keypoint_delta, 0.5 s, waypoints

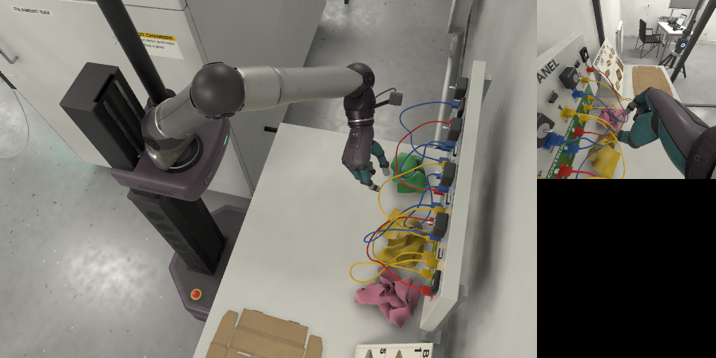R 130 939 537, 46 83 -30, -56 2 -83, 19, tips 15 23 125, 15 71 125, 6 44 74, -10 40 66, -21 39 60. Base. Camera 1276, -12 85 51, 99 14 0

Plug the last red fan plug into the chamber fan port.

R478496505512499517490500484t500482500i500517500m500500500r500500500l500500500 B500500500
